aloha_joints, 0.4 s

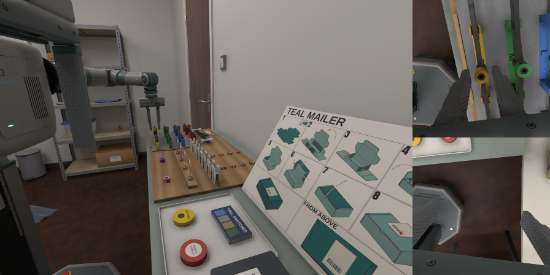R joints -17 128 20 120 122 -71 37, 456 -392 277, 0 0 -100, 0 -100 0, 128. L joints 83 92 -86 129 -92 87 -38, 379 489 96, 0 0 -100, 97 24 0, 34. Torso joints 708. Base. Camera 612 -589 352, 5 96 -29, 100 -6 -3
[1.443, 1.600, -1.501, 2.259, -1.609, 1.519, -0.671, 0.26, -0.295, 2.242, 0.344, 2.100, 2.131, -1.246, 0.653, 1.00, 0.708, 0.000, 0.000, 0.000]

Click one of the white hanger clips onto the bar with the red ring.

[1.541, 1.430, -1.498, 2.203, -1.553, 1.604, -0.558, 0.26, -0.299, 2.241, 0.345, 2.098, 2.130, -1.245, 0.652, 1.00, 0.708, 0.000, 0.000, 0.000]
